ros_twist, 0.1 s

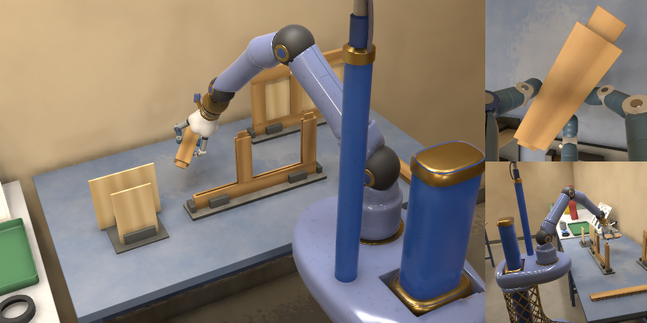R 615 256 132, 43 27 -86, -45 -76 -46, 44, tips 0 -38 147, 20 18 144, -20 18 144. Base. Camera -905 756 1106, 77 -33 -55, -43 -90 -5

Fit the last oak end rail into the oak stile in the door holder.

twist: {linear: {x: -0.106, y: 0.060, z: 0.054}, angular: {x: -0.29, y: -0.86, z: 0.61}}
gripper: {position: 0.030}
thumb: {thumb_x: 0.000, thumb_y: 0.000, thumb_z: 0.000}
index: {index_x: 0.000, index_y: 0.000, index_z: 0.000}
middle: {middle_x: 0.000, middle_y: 0.000, middle_z: 0.000}
cmd_vel: {linear: {x: 0.000, y: 0.000}, angular: {z: 0.00}}
